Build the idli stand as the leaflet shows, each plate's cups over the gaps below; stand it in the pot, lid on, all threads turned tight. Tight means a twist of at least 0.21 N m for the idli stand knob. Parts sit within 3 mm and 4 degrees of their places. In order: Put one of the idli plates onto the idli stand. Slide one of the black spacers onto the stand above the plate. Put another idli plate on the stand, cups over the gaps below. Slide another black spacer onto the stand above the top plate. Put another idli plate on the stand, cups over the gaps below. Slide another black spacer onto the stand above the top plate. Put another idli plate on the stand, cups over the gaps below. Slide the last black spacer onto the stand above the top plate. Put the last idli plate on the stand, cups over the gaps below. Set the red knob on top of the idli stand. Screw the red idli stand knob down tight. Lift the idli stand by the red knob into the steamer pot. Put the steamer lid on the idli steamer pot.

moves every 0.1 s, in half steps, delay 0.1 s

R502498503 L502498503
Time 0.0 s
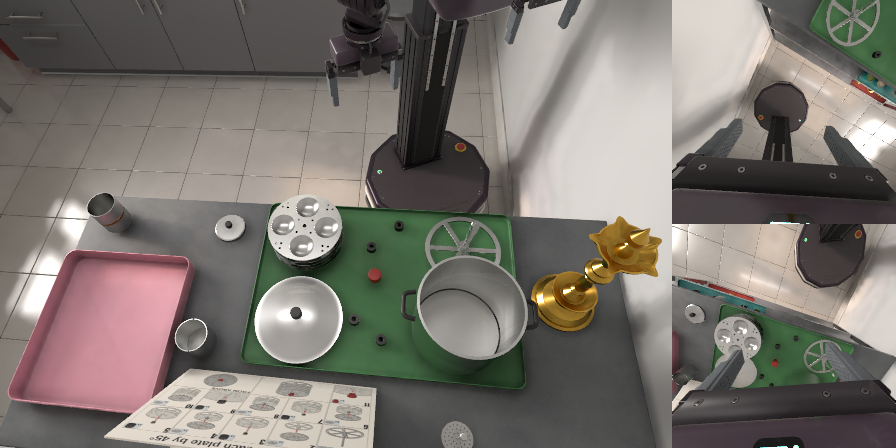C562 R502657405500600500596500529110e468577473 L591657441500600500404500471110e644558497

R502492503 L502494503
R500478503e502480499 L501480502e499482498
R500462503e500464497 L501464504e498464497
R502456503e499456496 L501456504e498456497
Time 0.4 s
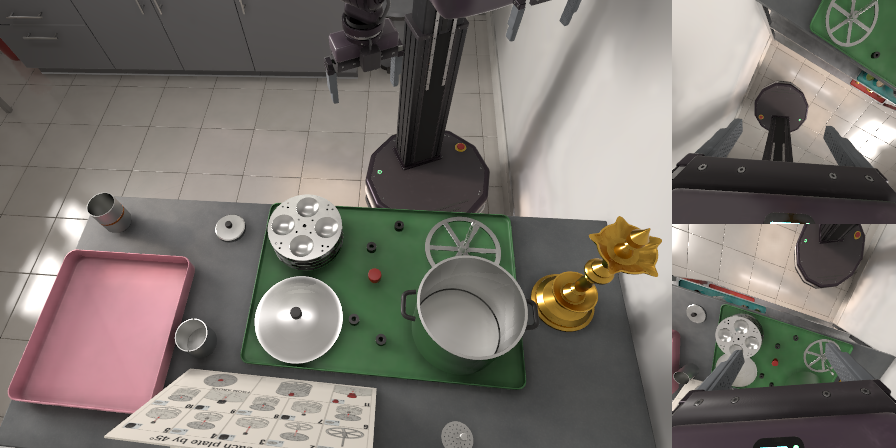C562 R502654405500600500596500529110e468575473 L592654441500600500404500470110e644557498

R502460503e499460496 L501460504e498460494
R502472503e499468496 L501472502e498468494
hold
hold
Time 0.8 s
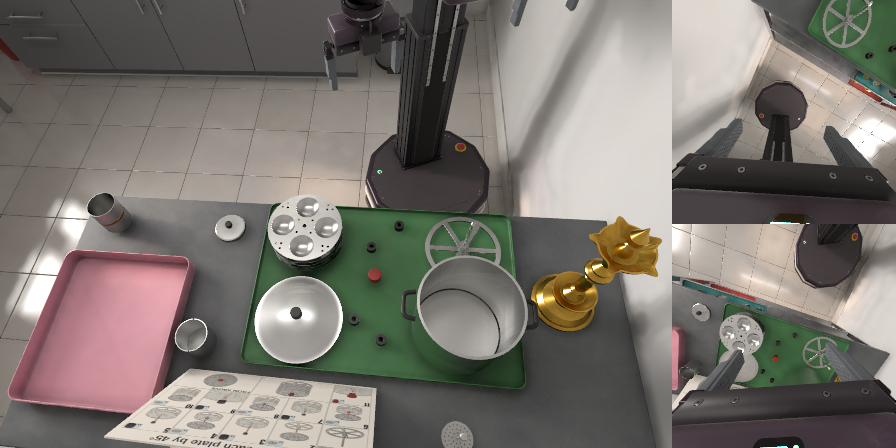C562 R502647405500600500596500529110e468566473 L591647441500600500404500471110e644547497

hold
hold
R501496504
B501499499
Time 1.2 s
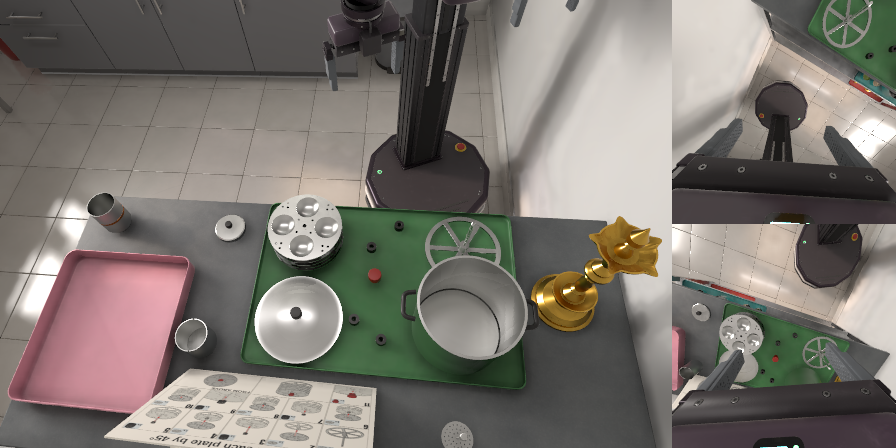C562 R502647405500600500596500529110e468566473 L591647441500600500404500471110e644548497

B503494494
B507485486
B512475478
B516466470
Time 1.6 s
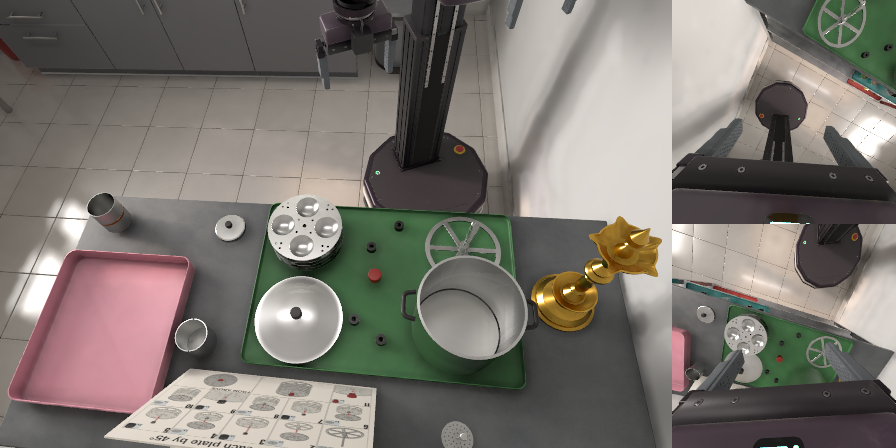C562 R497646405500600500596500526110e465566472 L587647438499600500404500473110e641548493

L489500496 B520459463
B522453458
B524449455
B524446452
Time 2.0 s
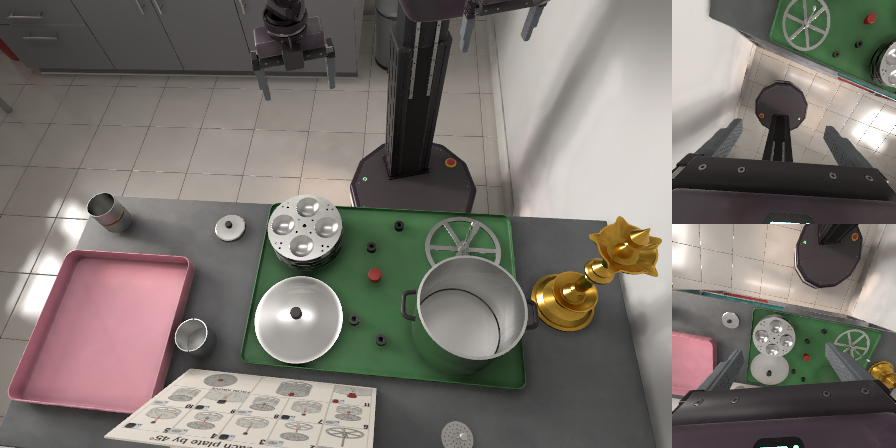C562 R463647399500600500599500513110e440566471 L557647419500600501401500486110e618548467

B525445450
B524446452
B523449454
B522453458
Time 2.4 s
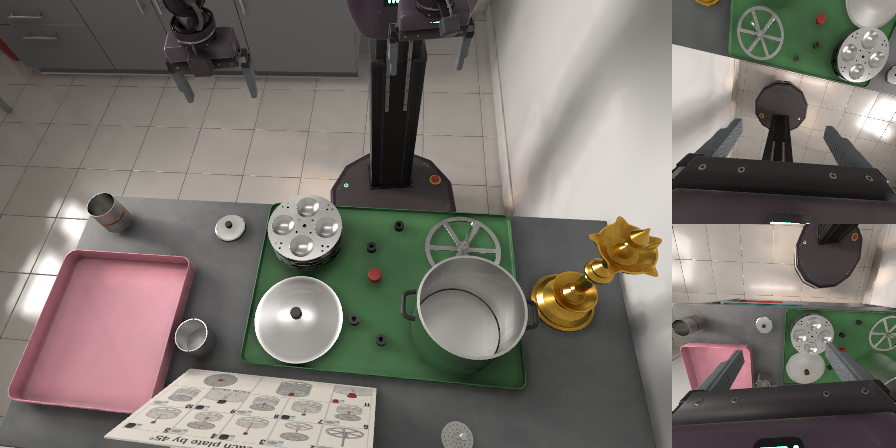C562 R431647399500600500600500500110e421566474 L527647407500600500400500500110e597548449

B519459463
B516466470
B512475477
B508484485
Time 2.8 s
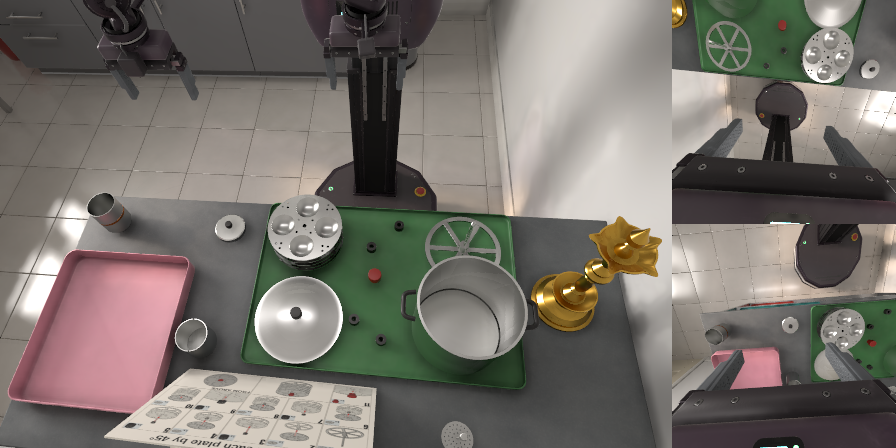C562 R405647402501600500599499489110e402566478 L501647400501600500401500510110e574548433

hold
hold
hold
hold
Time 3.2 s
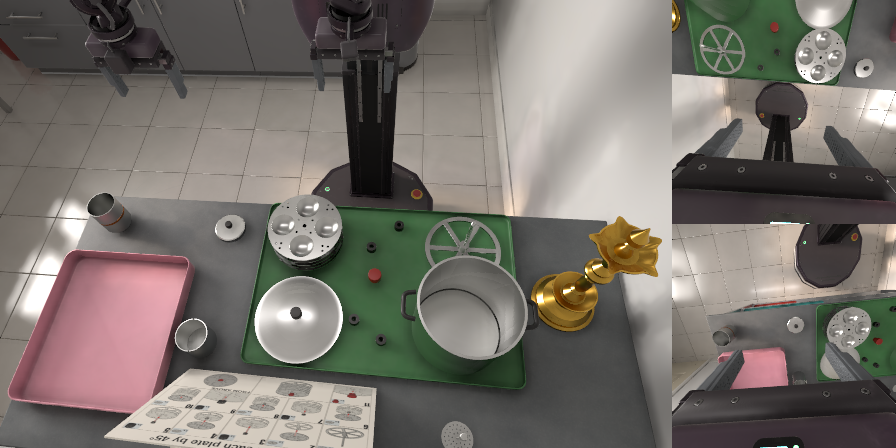C562 R402647403500600500599500488110e398566479 L498647399500600500401500512110e569548430

hold
hold
hold
hold
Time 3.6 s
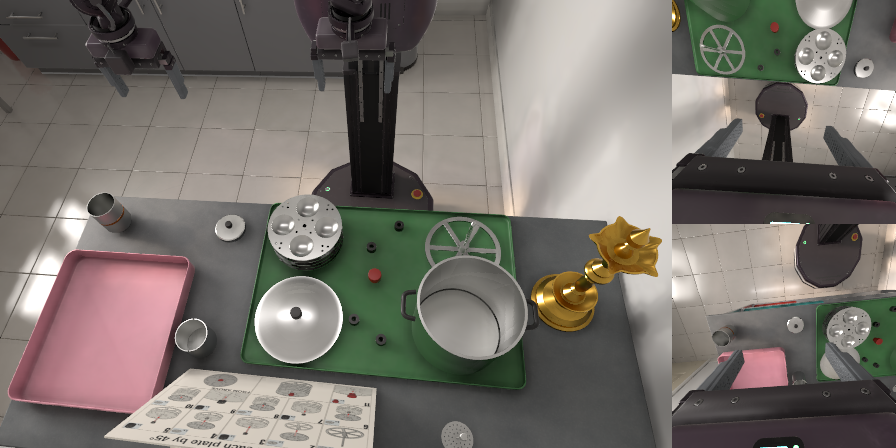C562 R401647403500600500599500488110e398566479 L497647399500600500401500512110e568548429

hold
hold
L502500503
L498502504503498500500
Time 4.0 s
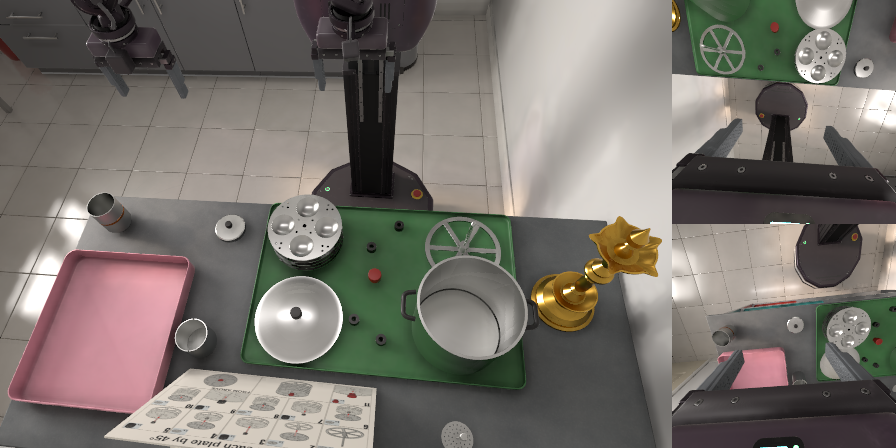C562 R402647403500600500599500488110e398566479 L498647399500600500401500512110e568548429

R498500501 L495502509504496502500
L494504512505494503500
L495504517507492502500e504510473
L493506521510490503500e503514465
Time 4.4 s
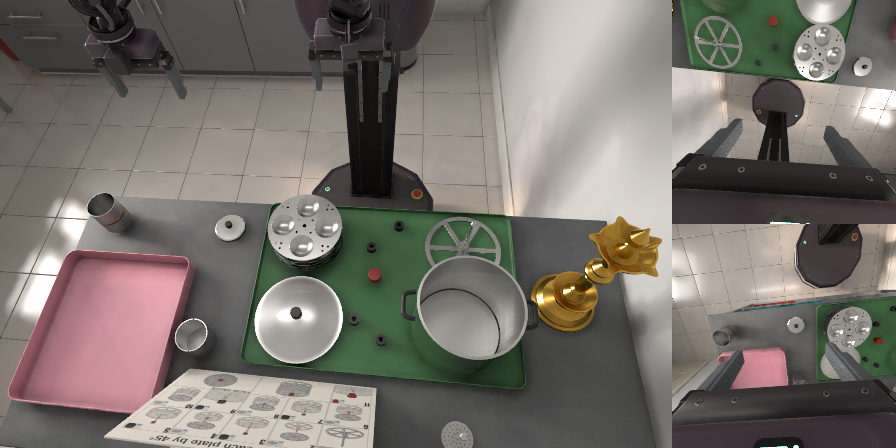C562 R401647403500600500599500488110e398566479 L496648401499600504400498508110e569548427

L489506522514488504500e504516461
L487506526515486506500e506520457
L485504530517484505500e509524454
L484502531518482503500e509530450
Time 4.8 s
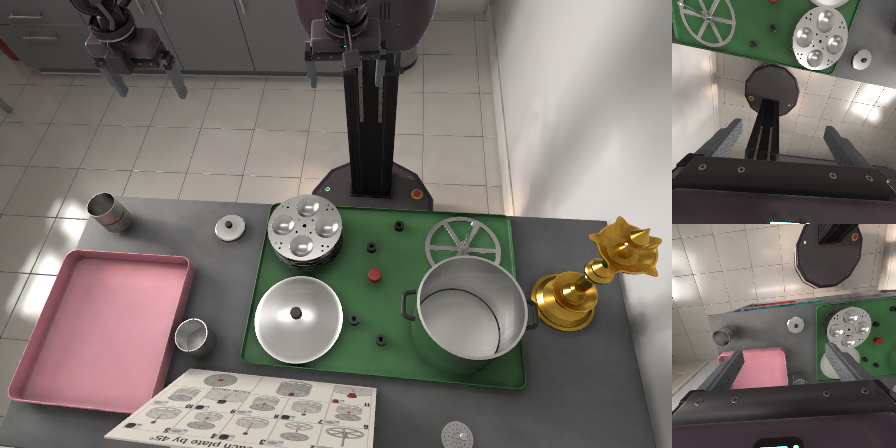C562 R401647403500600500599500488110e398566479 L493649406495599514400495498110e570552419

L482502532521480504500e510534446
L483500534524476504500e514540443
L483498534525474503500e515546442
L485494532530472502500e516552443
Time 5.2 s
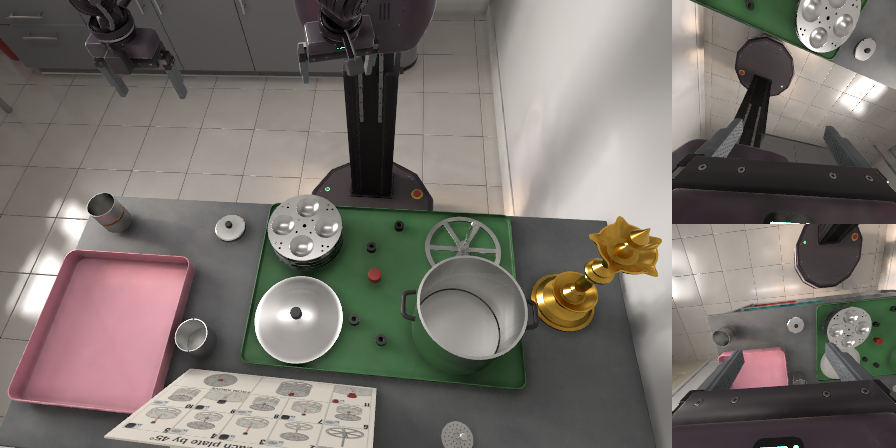C562 R401647403500600500599500488110e398566479 L488650414488594531403495478110e574562405

L485490530531470501500e519558444
L486488527533468499500e519564444
L486486524533466497500e519570447
L488484520535464495500e523576451
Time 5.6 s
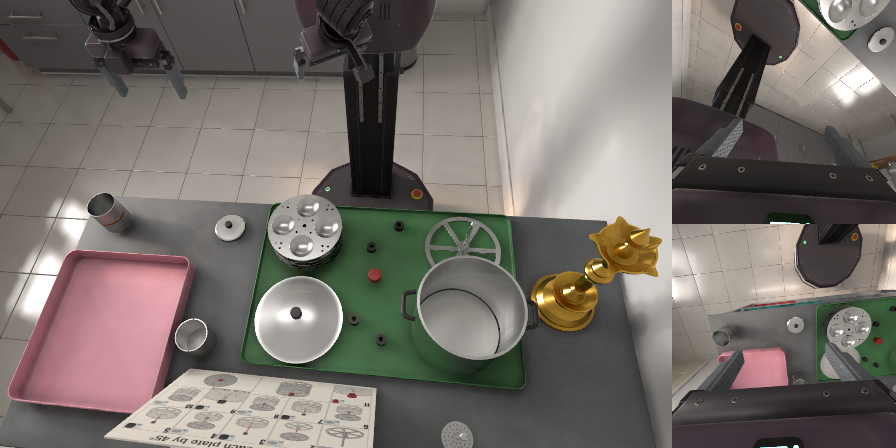C562 R401647403500600500599500488110e398566479 L484648419480586547410502457110e578572396

L491484515538464493500e525580457
L495484509541462490500e527584463
L497484502542462489500e528588470
L499486496543462486500e528590478
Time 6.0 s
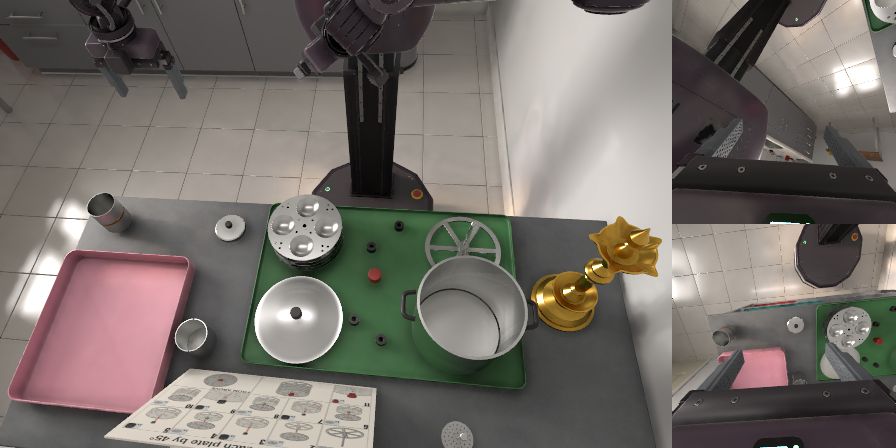C562 R401647403500600500599500488110e398566479 L482644421469571563426524437110e584589386

L503488490545460482500e529592485
L507492487548460480500e532590495
L511496481549462479500e532590502
L515502478548464477500e532590508
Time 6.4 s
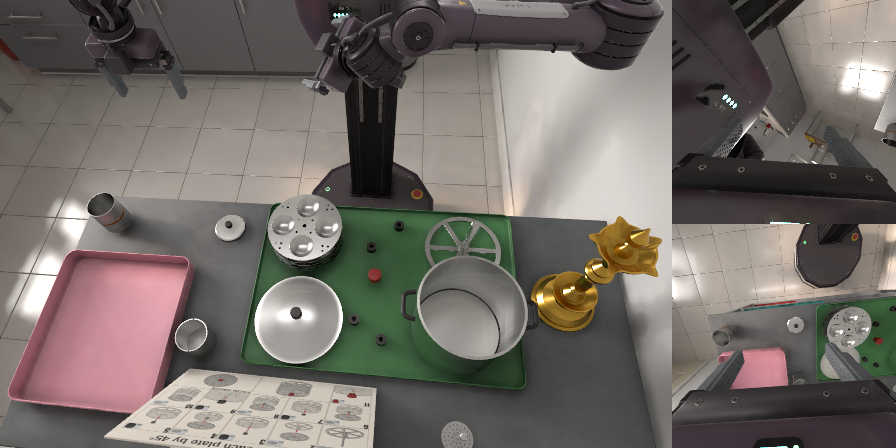C562 R401647403500600500599500488110e398566479 L483642417455549574456560434110e593614383

L517508473548464474500e532582515
L522512473550466473500e532580521
L524518473549468471500e530576528
L527524473550470470500e531566532
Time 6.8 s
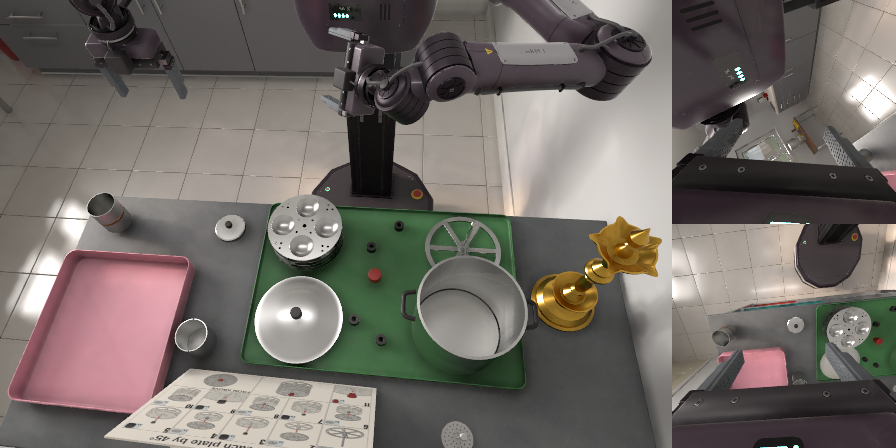C562 R401647403500600500599500488110e398566479 L486644411444533576483586451110e598628387

L531528475550472470500e531558536
L534532475549474469500e530554540
L537536479546476468500e527548540
L536538484546478471500e526544543
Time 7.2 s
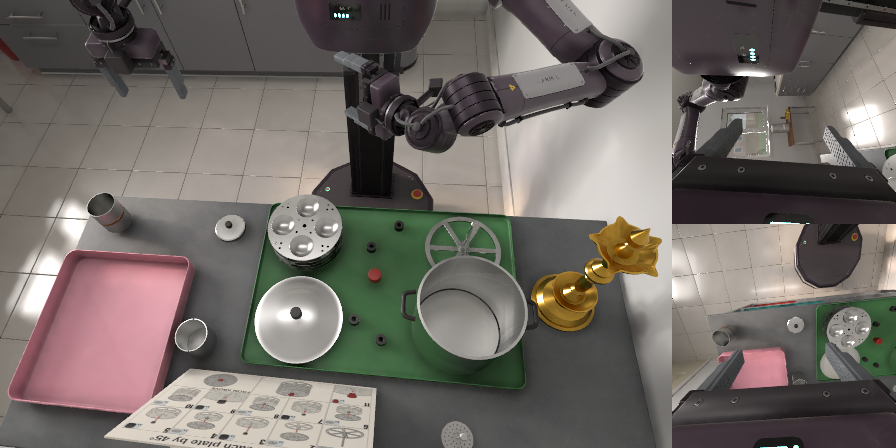C562 R401647403500600500599500488110e398566479 L493651405434518573513598487110e606642395

L536538487546480471500e525536544
L537538489543482471500e524530543
L538538493542484472500e522524541
L536538497538486474500e521520539
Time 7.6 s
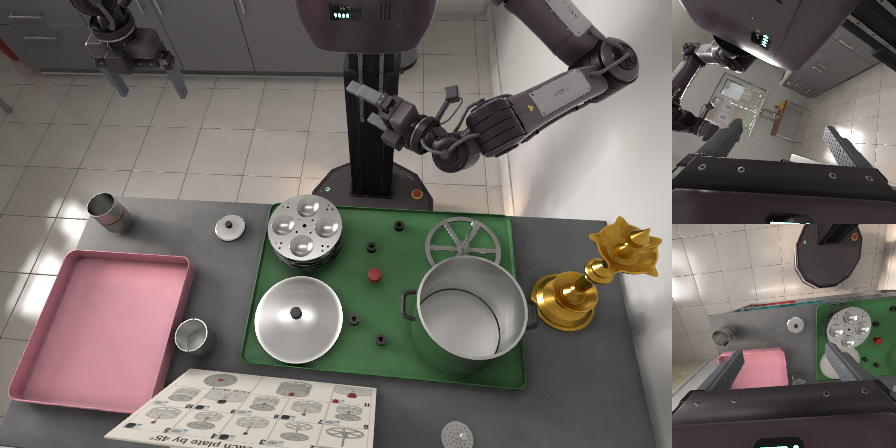C562 R401647403500600500599500488110e398566479 L501660402426510567534591524110e612650406

L533534499534486475500e519514536
L532532502533488477500e516512533
L531530503531490481500e514508527
L528528503529492482500e512506524
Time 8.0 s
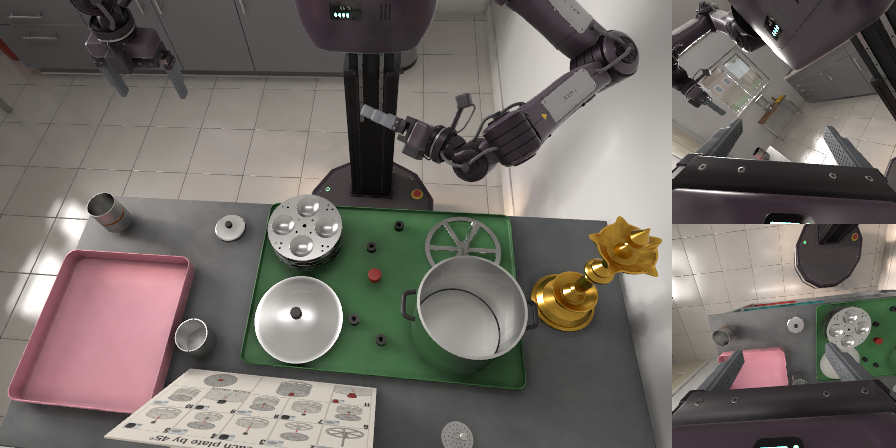C562 R401647403500600500599500488110e397566479 L509669402421505561546571554110e617654416

L524522504525494483500e511502520
L521520507520494487500e508504517
L518516506517496489500e507502515
L514512504513496490500e505502509
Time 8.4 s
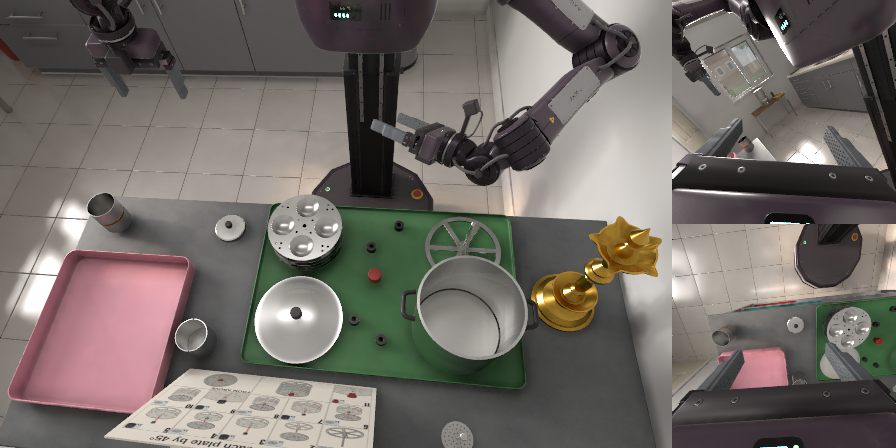C562 R401647403500600500599500488110e398566479 L513673402419504558550557566110e619655420

L511508504508498494500e502502506
L507504505505500496500
L502500503502500499500
hold
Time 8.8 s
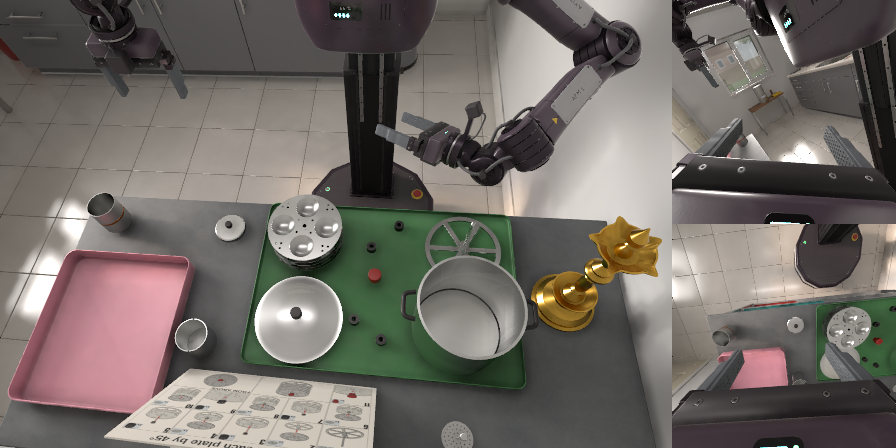C562 R401647403500600500599500488110e398566479 L515675402418504557551551569110e620655422

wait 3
L501498504
hold
hold
R502500503500454500460 L501502502505494496460
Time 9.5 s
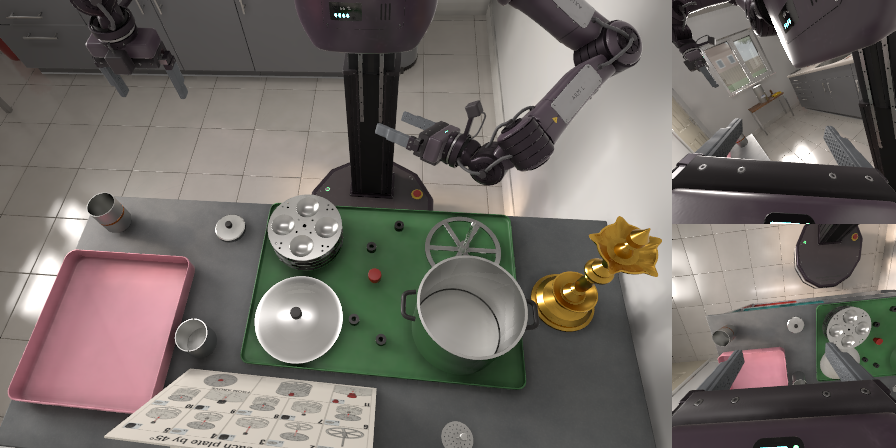C562 R401647403500600500599500488110e398566479 L515674403418504557551551569110e620655422

R502500503500410500460 L503506500512488493460
R501498504498394501460e508492497 L507512499518484491460
R501498504498392501500e500498497 L510514500521480488500
R501498502500394500460 L509516498523478487460
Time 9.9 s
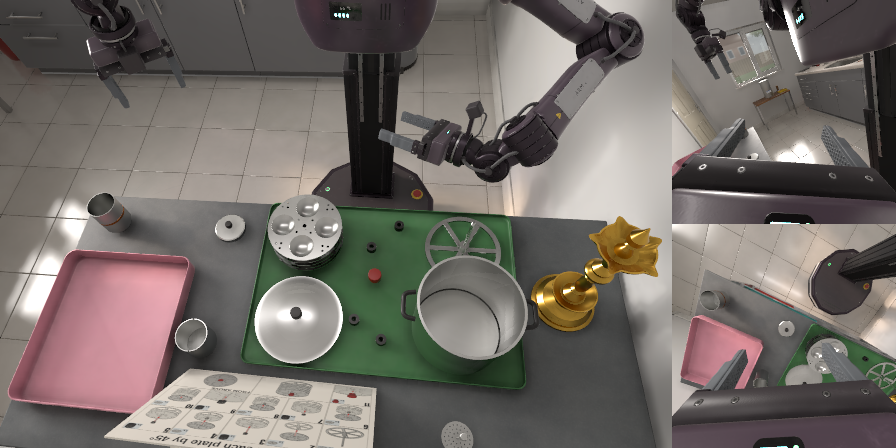C562 R401647403500600500581500559086e399565479 L516677402412504548545538581088e624653430

R501498502500394500464e502498493 L508516497526476487460
R501498502500392500500e496504495 L508518497527476489460
R501500502500392500500 L508516497528476490460
R500500503500394500500e498500497 L508516497528476490464
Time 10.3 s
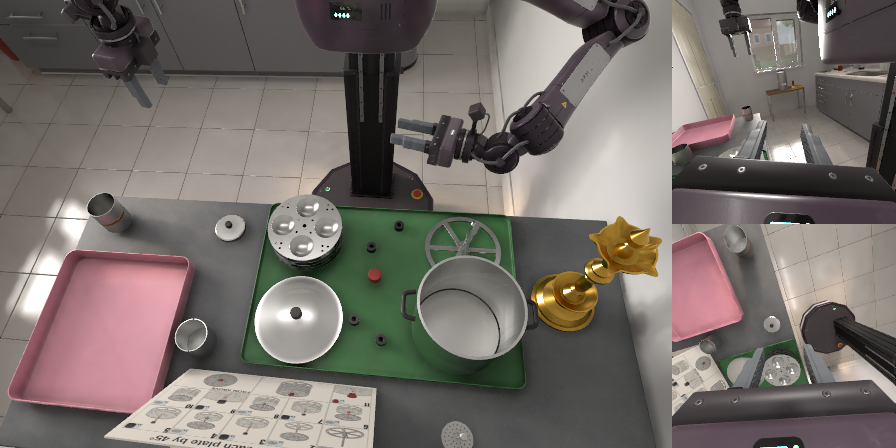C562 R402647403500600500522500597050e399565479 L518680401406504534534519592038e627651437

R500498503500394500500 L508516497528478493500
R500498503500392500500e503496498 L508518497527476496500
R501500502500392500500e495504497 L508518497527476496500
R501500502499394498500 L509516498529478495500
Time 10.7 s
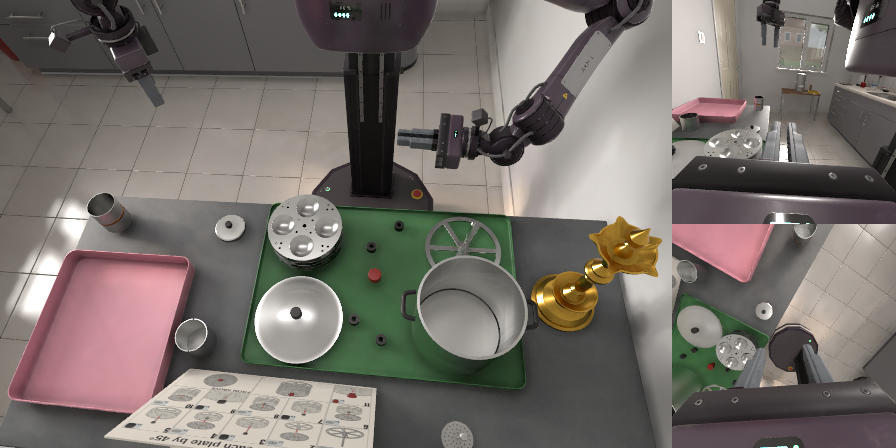C562 R402647403500600500436500577050e399565479 L519685400401503515515494599008e630648448

R500498503499394498500e499500498 L508516497529476498500
R500498503500392500500e496502498 L506516498528476500500
R500500503498400501500 L506516498528478500500
R498506501491438502500 L508516497528478500500
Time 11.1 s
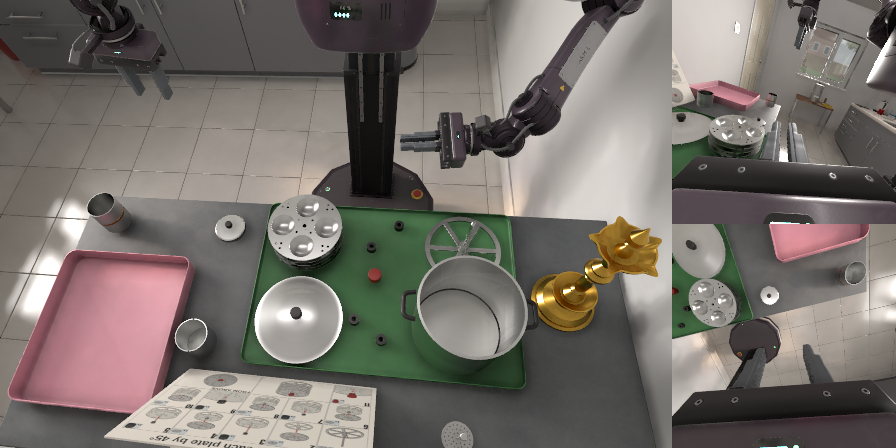C562 R401647403500600500401500516050e399565479 L521688399400502500500474597008e630648455

R499514498484476500500 L509516498530476502500
R496522498476492499500 L507516499528476503500
R493528498469496499500 L506516498527478504500
R496532495464496500500 L505516496528478506500
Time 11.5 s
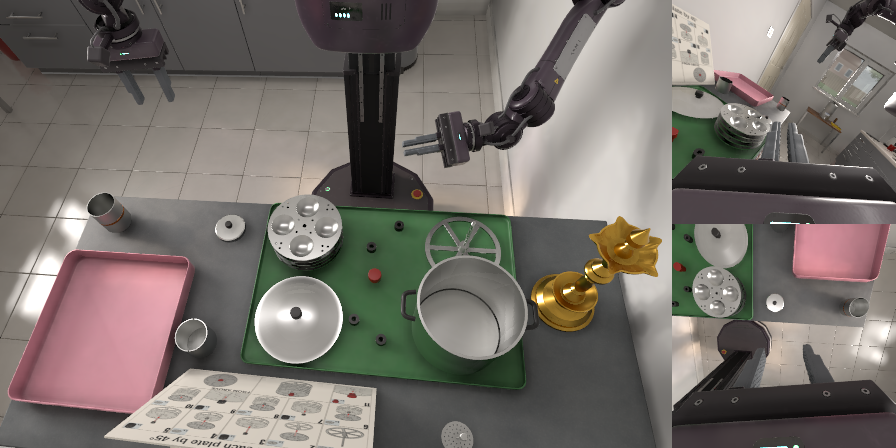C562 R401652402501598483400500495050e395573490 L523692398402502481483451586008e627650469

R498534494463494499500 L508518497529476508500
R497532492465494497500 L509518495527476509500
R497532492465494497500 L508516497527478509500
R498532494465494497500 L508516497527478512500
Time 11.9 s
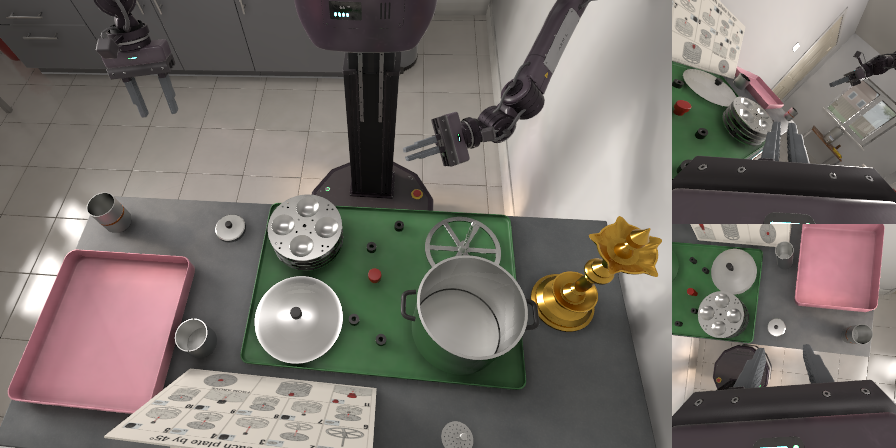C562 R400659400504590457400500491050e395586505 L524696397406502465473433569008e622653479

R498532494463496496500 L509518495527476512500
R496532495463496496500 L508518497526476513500
R496532495463494496500 L508516497524478514500
R496532495463494496500 L508516497525478516500
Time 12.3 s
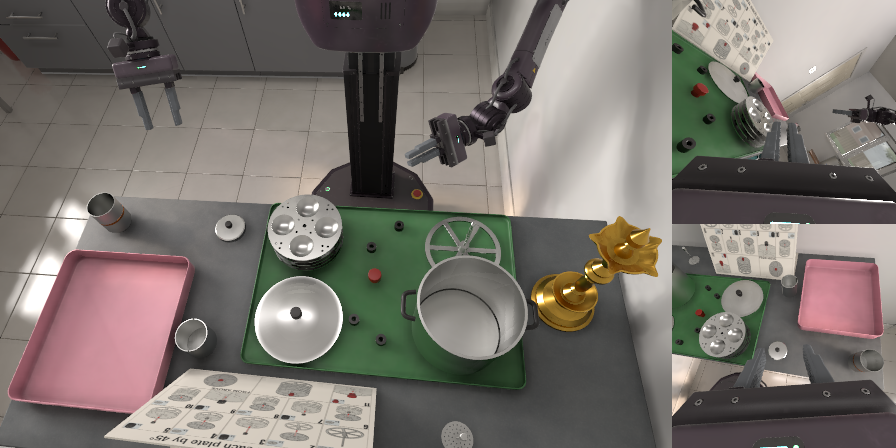C562 R399667398509575434401501486050e401593516 L526700395414501449470418549008e615655489

R497534492463494496500 L508516497524478517500
R495534494465494495500e499518508 L508518497524478517500
R497534492465494495500e488522502 L508518494522478518500
R500536490464494493500e475536492 L508518494521476519500
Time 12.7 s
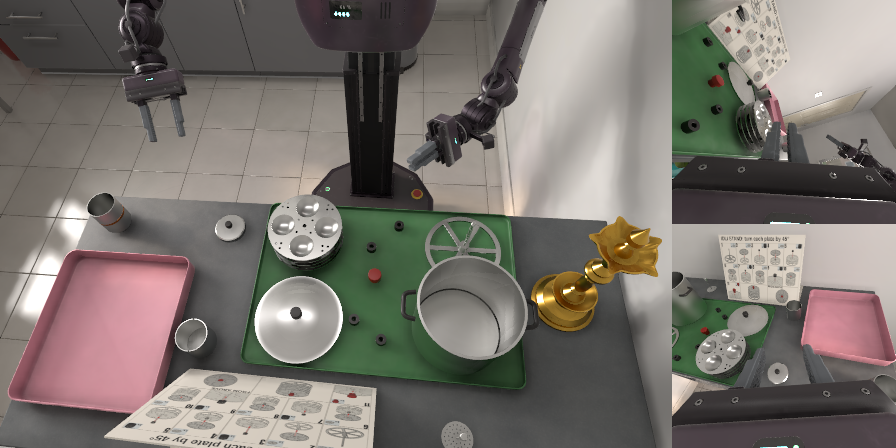C562 R398673397515557419402500482050e402597519 L527704395422501437474408530008e609657495

R509536485467494493500e468546485 L508516497521476519500
R535532470476492496500e458548472 L509516495520478522500
R562526453488488497500e449544456 L509516495520478522500
R580514444506488501500e453528451 L508516494517480522500
